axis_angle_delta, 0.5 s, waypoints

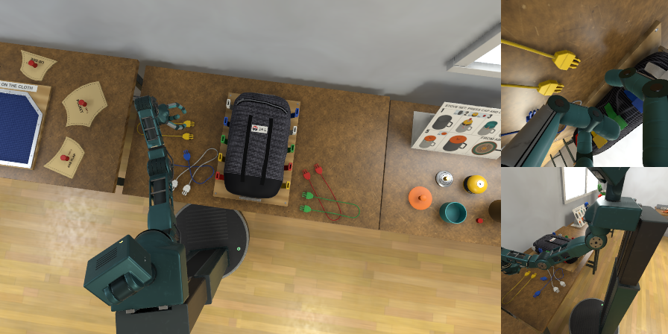R 620 -22 84, -5 -64 -77, -6 -76 64, 52, tips 0 30 106, 32 18 152, -32 18 152. Base. Camera 182 -321 1524, 12 0 -99, -11 -99 -1

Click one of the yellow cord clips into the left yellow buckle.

position: 0.0 0.0 -2.0; gripper: 5.2; thumb: 0.0 0.0 0.0; index: 0.1 0.0 0.0; middle: -0.1 0.0 0.0
base: 0.0 0.0 0.0
